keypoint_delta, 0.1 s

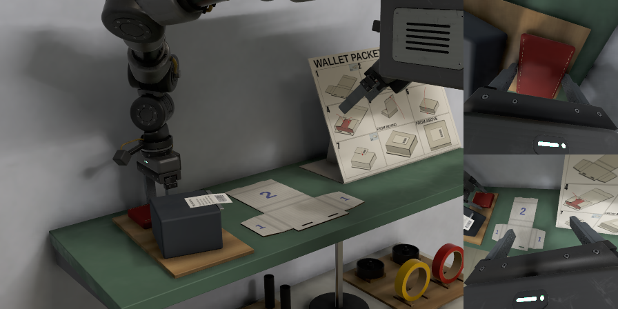R 251 292 1246, -57 71 43, 60 0 80, 110. L -170 479 1165, 0 100 0, -53 0 85, 89. Camera 505, -2 30 95, 100 5 0

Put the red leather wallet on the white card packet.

R500500500 L500500500507500488492501512
